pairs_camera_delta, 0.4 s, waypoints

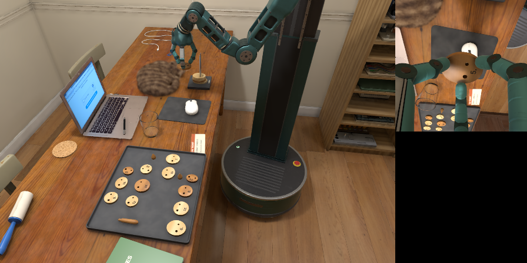R -64 -318 1274, 2 75 66, 85 34 -41, 44, tips 0 -27 152, 28 16 152, -27 16 153. Base. Camera 827, -2 -75 -67

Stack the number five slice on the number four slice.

position x=+0 y=+0 z=+0 grip=-15 thumb thumb_x=+0 thumb_y=+8 thumb_z=-3 index index_x=-12 index_y=-7 index_z=-4 middle middle_x=+12 middle_y=-6 middle_z=-4 | base forward=-97 left=+0 turn_left=+0.0
